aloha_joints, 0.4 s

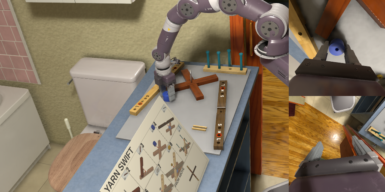R joints -9 0 14 129 0 37 9, 319 -145 311, 0 0 -100, 0 100 0, 94. L joints 45 60 28 63 0 29 64, 384 517 30, 0 0 -100, -95 -32 0, 51. Torso joints 862. Base. Camera -1062 898 1078, 81 -15 -57, -29 -94 -16
[0.790, 1.051, 0.484, 1.102, -0.006, 0.503, 1.116, 0.55, -0.165, -0.007, 0.248, 2.255, -0.001, 0.647, 0.166, 1.00, 0.862, 0.000, 0.000, 0.000]

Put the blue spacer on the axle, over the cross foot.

[0.791, 1.055, 0.479, 1.097, -0.006, 0.514, 1.115, 0.36, -0.165, -0.007, 0.248, 2.254, -0.001, 0.647, 0.166, 1.00, 0.862, 0.000, 0.000, 0.000]
